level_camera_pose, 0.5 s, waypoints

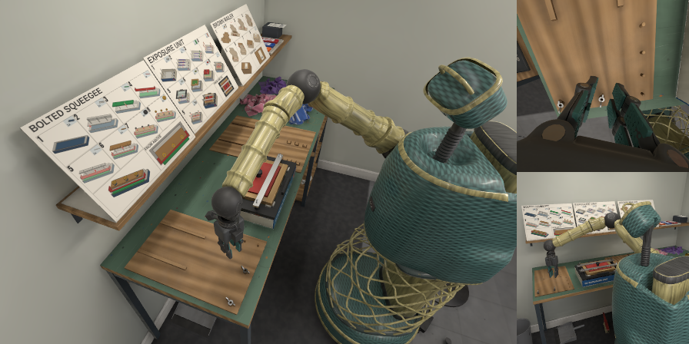R -76 820 518, 0 100 0, 73 0 68, 28. Camera 937, 1 68 74, 100 -2 0
R481705379500600500573500568028

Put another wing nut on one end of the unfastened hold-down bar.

R482719344500600500562500579028
